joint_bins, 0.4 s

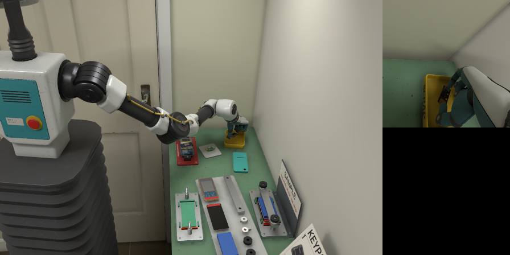R joints 21 41 55 29 -47 15, 466 -640 32, 0 -1 -100, 83 -55 0, 23, tips 17 21 107, 17 72 108, 7 45 62, -10 43 56, -22 42 51. Torso joints 458. Base. Camera -948 -572 986, 83 8 -55, 10 -100 1

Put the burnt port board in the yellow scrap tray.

141 119 97 126 146 113 19 128 128 128 128 128 128 128 128 128 128 128 128 128 128 128 128 128 128 128
